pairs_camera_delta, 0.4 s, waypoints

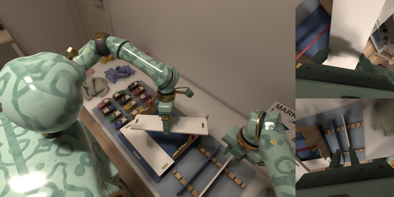R 296 202 566, 0 64 77, 66 58 -48, 26. L 83 102 657, 11 85 51, -22 52 -82, 93. Base. Camera 799, -2 -65 -76

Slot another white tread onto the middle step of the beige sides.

R: position x=+4 y=+15 z=+15 rotation rx=-1.3 ry=+0.9 rz=-0.8 | L: position x=-25 y=+1 z=+48 rotation rx=+14.5 ry=+17.5 rz=+19.0 grip=-10 | base forward=+0 left=+0 turn_left=+0.0
